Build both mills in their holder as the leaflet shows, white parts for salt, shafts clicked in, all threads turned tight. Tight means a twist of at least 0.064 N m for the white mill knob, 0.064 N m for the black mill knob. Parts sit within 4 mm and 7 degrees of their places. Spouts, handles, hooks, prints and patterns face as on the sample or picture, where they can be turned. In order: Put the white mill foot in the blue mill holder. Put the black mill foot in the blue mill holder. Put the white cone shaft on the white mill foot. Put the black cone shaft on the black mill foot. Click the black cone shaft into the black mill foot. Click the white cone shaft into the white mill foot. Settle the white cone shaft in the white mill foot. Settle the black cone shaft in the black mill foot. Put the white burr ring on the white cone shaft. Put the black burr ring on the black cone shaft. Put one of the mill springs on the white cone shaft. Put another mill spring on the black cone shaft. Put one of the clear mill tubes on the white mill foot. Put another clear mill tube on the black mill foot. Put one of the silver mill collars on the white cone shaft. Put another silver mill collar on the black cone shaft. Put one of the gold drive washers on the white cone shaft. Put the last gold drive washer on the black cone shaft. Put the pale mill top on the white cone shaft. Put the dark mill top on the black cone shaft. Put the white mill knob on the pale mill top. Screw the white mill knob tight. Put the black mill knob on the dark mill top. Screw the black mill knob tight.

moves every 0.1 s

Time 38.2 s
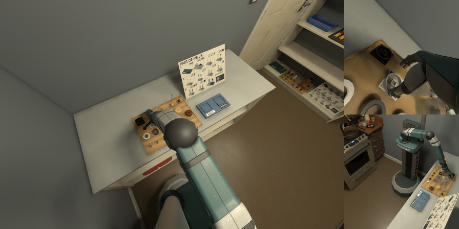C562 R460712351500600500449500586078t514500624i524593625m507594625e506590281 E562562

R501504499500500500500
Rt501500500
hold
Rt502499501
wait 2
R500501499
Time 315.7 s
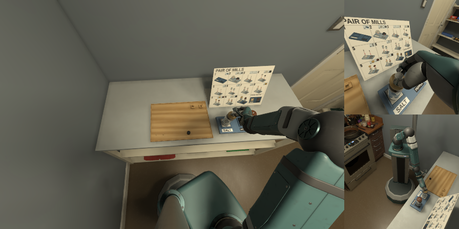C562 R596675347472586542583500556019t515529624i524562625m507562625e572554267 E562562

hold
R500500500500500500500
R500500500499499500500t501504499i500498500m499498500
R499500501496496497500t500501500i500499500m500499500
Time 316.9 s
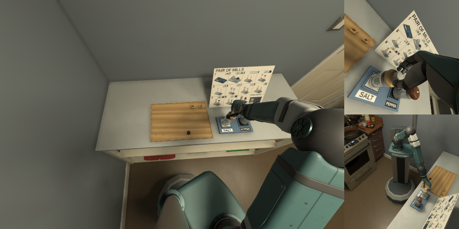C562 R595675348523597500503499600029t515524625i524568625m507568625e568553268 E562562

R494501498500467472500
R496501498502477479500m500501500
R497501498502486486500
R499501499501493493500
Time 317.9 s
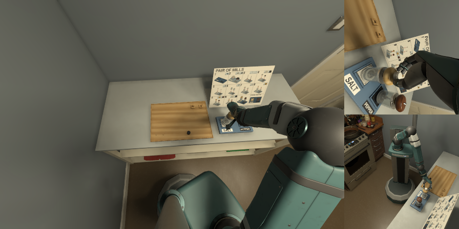C562 R594675348548587513472501596023t515528625i524565625m507566625e566553269 E562562

Rt500500499i500495500m500495500
Ri500495500m499500500
Ri500497500
Rt500507499i499499499m500499499
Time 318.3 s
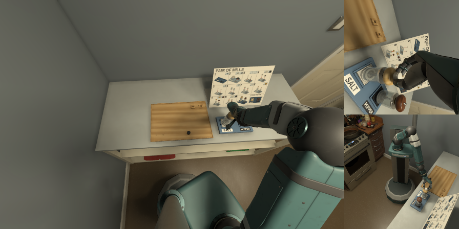C562 R594675348548587513472501596021t515527624i524561626m506565625e566553268 E562562

Rt500509499m500497499
R500500500500501501500t500507499
R501499500499504504500m500498500
R502499501498509509500
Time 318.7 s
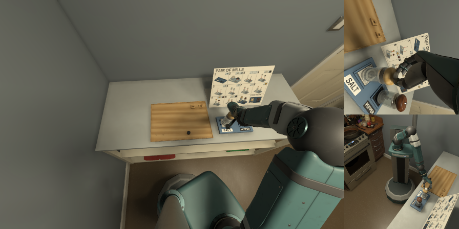C562 R594675348546588512475500597019t515529624i524563625m506564625e566553268 E562562

R503498502498518517500
R504498502499527524500
R506498501502536529500
R507499500506542531500
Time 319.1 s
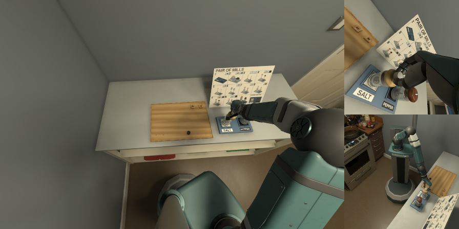C562 R595675348517598499511499599019t515530624i524563625m507565625e568553268 E562562

R506499498511545531500t501505499m500497499
R505500497516544529500i500497500
R504501495519539525500t501506499i500497499
R503501495519532521500
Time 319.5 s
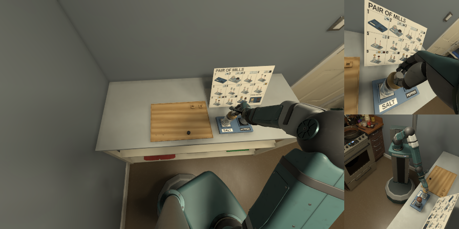C562 R595675348480596520568499574019t515529624i524563626m507564625e571553267 E562562

R502501496516523515500
R502501497512514509500
R501501498506507504500
hold
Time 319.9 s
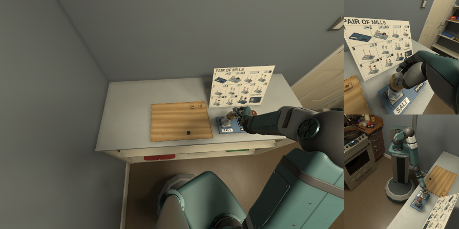C562 R595675347472586542583499556019t515529625i524563625m507564625e572554268 E562562

hold
R500500500496496497500t501505499i499498500
R500499501492491494500t500502500i500499500m500499500
R499499503486482488500t500499500i500501500m500501500
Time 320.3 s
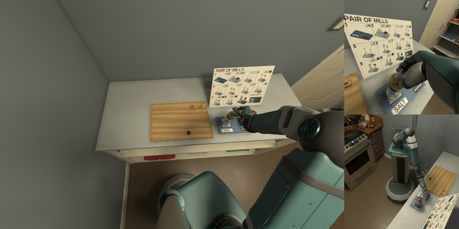C562 R596675347474590536580499560020t515529625i524563626m507564625e571554267 E562562

R498499505482473483500t499497500i500503500m500504500
R496498505481465477500t499495500i500505500m500505500
R495498504482458473500
R494499502486455470500
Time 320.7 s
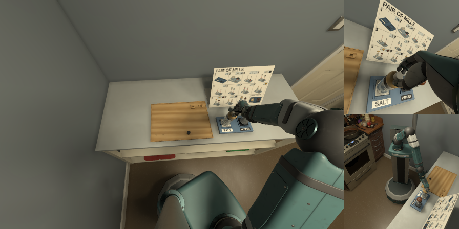C562 R595675348496600503542499591028t515525625i524567626m507568625e570553268 E562562

R493500501491456469500
R493501500496461470500t500500499
R494502498500467472500
R496502498502477479500
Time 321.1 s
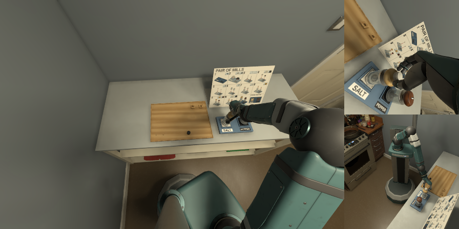C562 R594675348537593506485500599029t515524624i524568626m507569625e567553268 E562562

R498501498502486486500
R499500499501493493500
hold
hold
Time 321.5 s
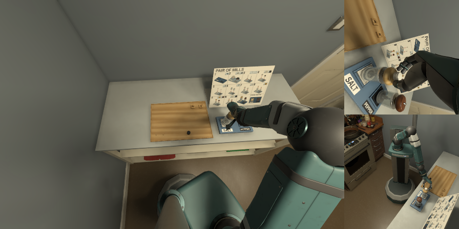C562 R594675348548587513472501596029t515524624i524568626m507569625e566553269 E562562

hold
Rt500504500i499494500m500495500
hold
Ri500494500m500495500
Rt500503501i500494500m500495500
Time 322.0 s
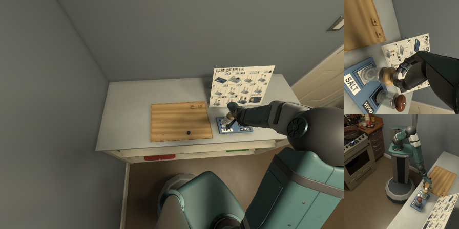C562 R594675348548587513472501596022t515527624i524563626m507565625e566553269 E562562

Rt500499500i500499500m500495500
Rt500501500i500498500m500499500
Rt501505499i499497499m500499499
Rt501507499
R501500500500502502500t501507499i499495499m499497499
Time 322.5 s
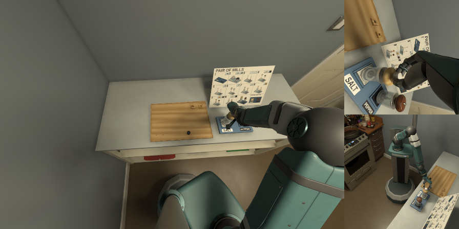C562 R594675348548587513472501596020t515528624i524562626m507563625e566553268 E562562

R501500500499506507500
R502499501498514513500
R504498502498523521500
R505498502500532527500
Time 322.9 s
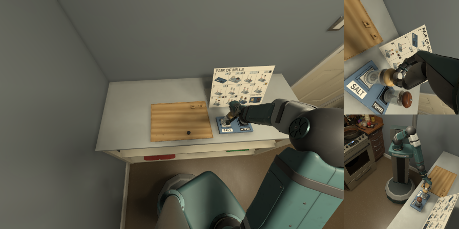C562 R594675348532595503492500600019t515528625i524561626m506563625e567553268 E562562

R506499500504539530500
R506499498509543531500
R506500497513545530500
R505501496517542528500
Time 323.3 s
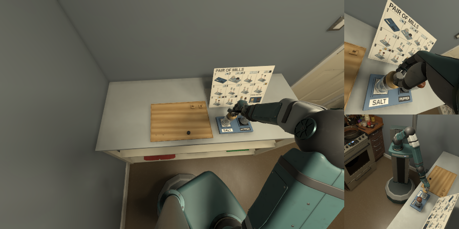C562 R595675348490599507550499587019t515528625i524561626m506563625e570553267 E562562

R504501495520537523500
R502501495518527518500
R502501496514518512500t501504499
R501501497509510506500i500497499
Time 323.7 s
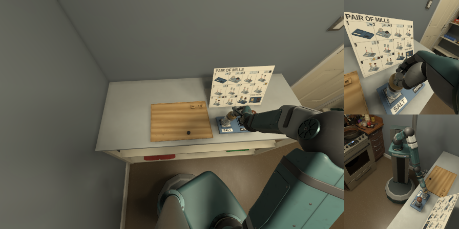C562 R595675347473588538581500558018t515528625i524561626m506562625e571554267 E562562

hold
hold
R500500500500500500500
hold
R500500500498498499500t500502500i500498500m500499500
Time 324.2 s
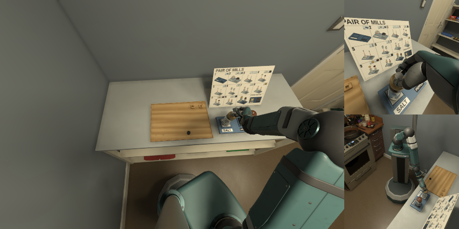C562 R596675347472586542583499556018t515528624i524561626m506562625e572554268 E562562

R500499501494494496500t499500500i499500500m500499500
R499499503489487491500t500498500i500502500m500502500
R498499504484478486500t500496500i500504500m500505500
R497498505481469480500t500495500i500510499m500507500
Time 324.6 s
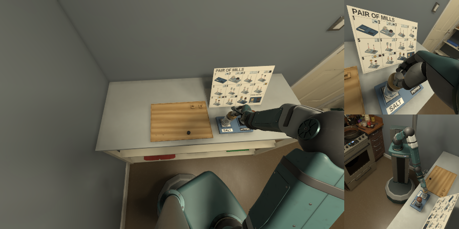C562 R595675348478594524571499570023t515526625i524563626m506564625e571553267 E562562

R496498504481461475500t500497500m500505500
R494499503484456471500t501500500i499505499
R493500502489455469500t500501500i499500500
R494501500494458469500i500498500
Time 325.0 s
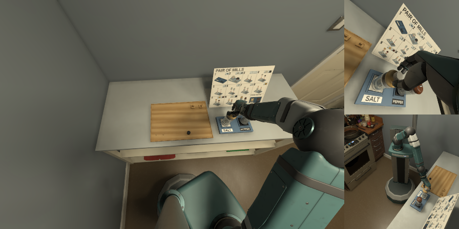C562 R595675348512599499518499598031t515524625i524570625m506569625e568553268 E562562

R494501499498463471500t500501500
R495501498501472476500
R497501498502482483500
R498501499502490490500
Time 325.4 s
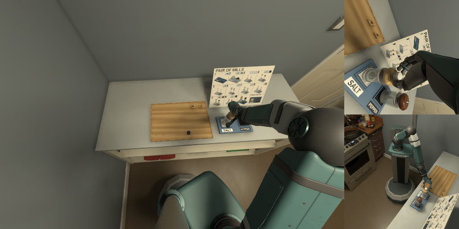C562 R594675348545589511476500597029t515525625i524569625m506569625e566553268 E562562

hold
R500500500500499499500
hold
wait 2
Rt500506500i500495500m501495500
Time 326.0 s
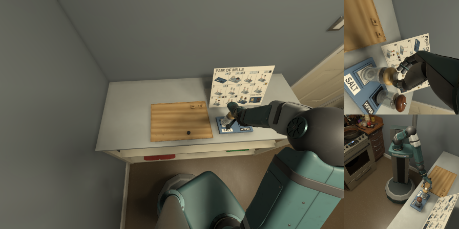C562 R594675348548587513472501596029t515525625i524569625m506569625e566553269 E562562

hold
Rt500506500i500495500m500495500
Rt500500499i500494500m500494500
Ri500494500m500499500
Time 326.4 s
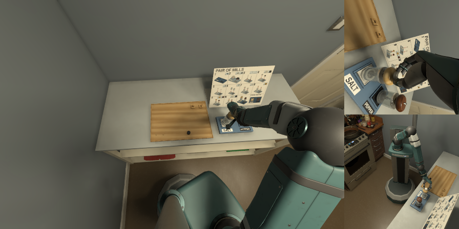C562 R594675348548587513473501596021t515528625i524563626m506564626e566553269 E562562

Rt500504499i500499499m500499499
Rt501510498i499499499m500498498
Rt501509499i499500499
Rt500507499m500498500
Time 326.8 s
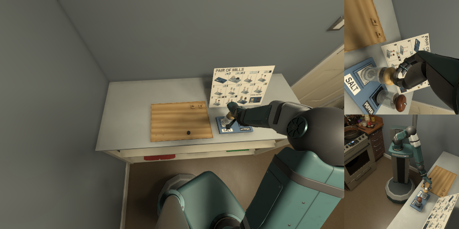C562 R594675348548587513473501596020t515529624i524563625m507564625e566553269 E562562

R501499500499504504500t500505499m500498499
R502499501499510510500
R503498502498518517500
R504498502499527524500
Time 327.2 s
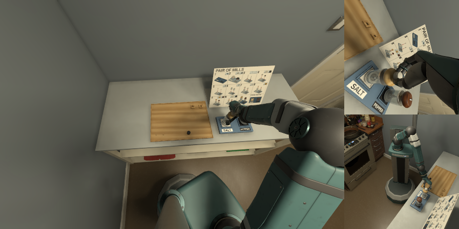C562 R594675348533594503491500600020t515529625i524563625m507564625e567553268 E562562

R506498501502536529500
R507499500506542531500t501506499
R506500498511544531500m499497500
R505500496516544529500i500498500
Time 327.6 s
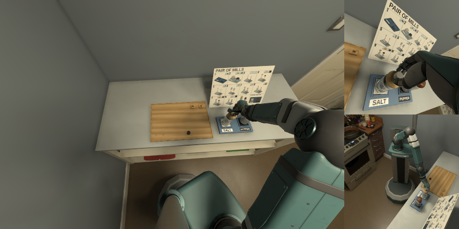C562 R595675348490599507550499587019t515530625i524563625m506564625e569553268 E562562

R504501495519539525500i500497499
R503501495519532521500m500497499
R502501496516523515500t501504499i499498499m500498499
R502501497511514509500
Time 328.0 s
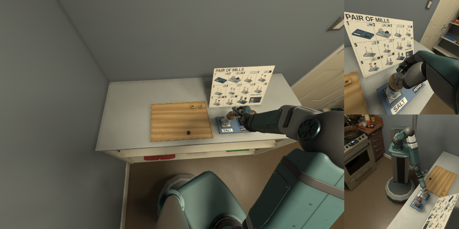C562 R595675347473588538581500558019t515529625i524563625m506564625e571554267 E562562

R501501498506507504500
Rt501505499
hold
R500500500500500500500
R500500500499499500500t500504499m500499500
R500500501496496497500t500501500i500499500
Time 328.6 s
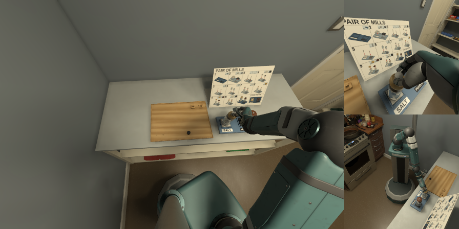C562 R596675347472587542583500556019t515529625i524564625m506564625e572554267 E562562

R500500502492491494500t500499500i500501500m500501500
R499499503487483489500t500497500i500504500m500503500
R498499504482474483500t500496500i500505500m500505500
R496498505481464477500
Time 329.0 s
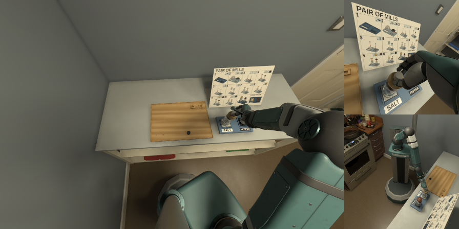C562 R596675348480596520567499574025t515527625i524567625m506566625e571553267 E562562

R495498504482458473500
R494499503486455470500
R493500501491456469500
R493501499496461470500
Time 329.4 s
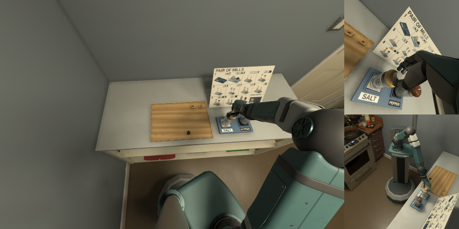C562 R595675348518598499510500599029t515525625i524569625m506569625e568553268 E562562

R494502498500467472500
R496502498502477479500
R498501499502486486500
R499500499501493493500
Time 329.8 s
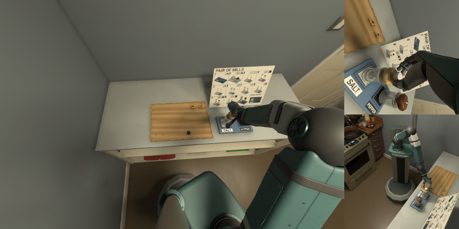C562 R594675348546588512474500597029t515525625i524569625m506569625e566553269 E562562

hold
hold
hold
Rt500508500i500495500m500495500
hold
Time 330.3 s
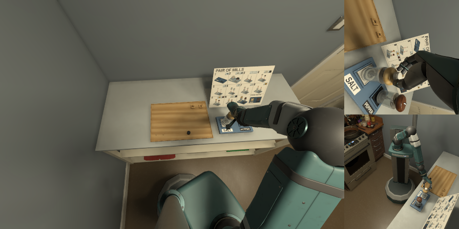C562 R594675348548587513472501596024t515527625i524567626m506566625e566553268 E562562

Rt500508499i500495500
Rt500501499i500494500
Ri500494500m501500500
Rt500504499i500499499m500499499
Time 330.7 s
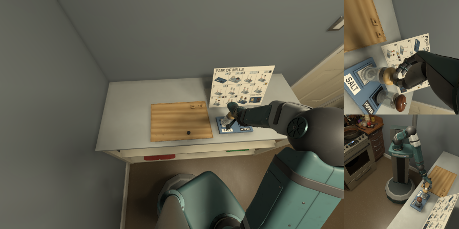C562 R594675348548587513472501596020t515528625i524562626m506565626e566553268 E562562

Rt501510498i499499499m500497499
Rt501509498i499500499m500498499
R501500500500502502500t501507499
R501499501499506506500
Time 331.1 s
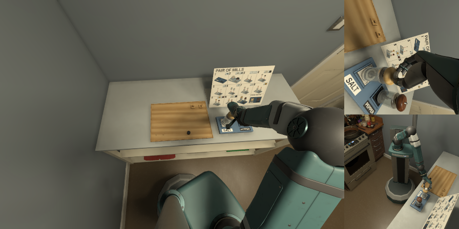C562 R594675348546588512475500597019t515530625i524563625m506565625e566553269 E562562

R502499502498514513500t500505499
R504498502498523521500
R505498501500532527500
R506498501504539530500
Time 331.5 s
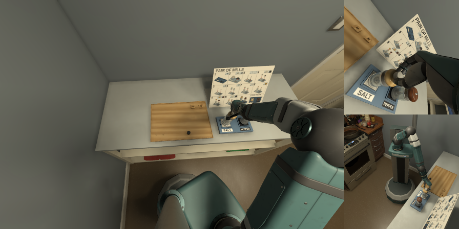C562 R595675348517599499512499599019t515530625i524563625m507565625e568553268 E562562

R506499499509543531500t501506498
R506500497514545530500i500497499m500497499
R505501496517542528500t501507498
R504501495519536524500
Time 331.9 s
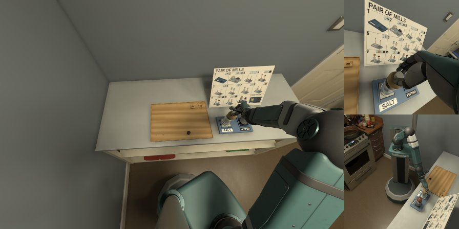C562 R595675348479596520568499574019t515531624i524563625m507565625e570553267 E562562

R503501495518528518500
R502501496514518512500
R501501497509510506500
hold
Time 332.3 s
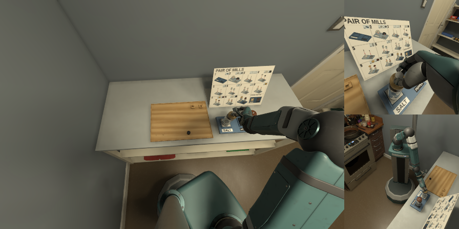C562 R595675347472586542583500556019t515530624i524564625m507565625e572554267 E562562

hold
R500500500500500500500
hold
R500500501498498499500t501503500i500498500m500499500
R500499501494494496500t499500500i499500500m500499500
